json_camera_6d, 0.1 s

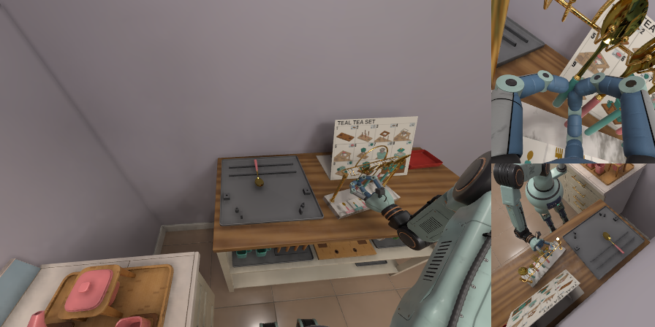R 470 73 726, -31 -62 73, 95 -23 20, 5, tips 0 -14 132, 9 6 130, -4 5 131. Base. Head -3 44. Camera 673, 0 -72 -69
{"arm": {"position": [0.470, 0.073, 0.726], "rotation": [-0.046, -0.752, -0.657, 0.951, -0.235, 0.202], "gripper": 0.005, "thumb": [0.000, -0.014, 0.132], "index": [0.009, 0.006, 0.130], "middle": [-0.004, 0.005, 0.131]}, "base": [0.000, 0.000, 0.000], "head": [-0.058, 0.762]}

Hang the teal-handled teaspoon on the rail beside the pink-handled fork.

{"arm": {"position": [0.470, 0.075, 0.728], "rotation": [-0.048, -0.752, -0.658, 0.951, -0.235, 0.200], "gripper": 0.000, "thumb": [0.000, -0.009, 0.129], "index": [0.005, 0.003, 0.127], "middle": [0.000, 0.000, 0.127]}, "base": [0.000, 0.000, 0.000], "head": [-0.058, 0.762]}
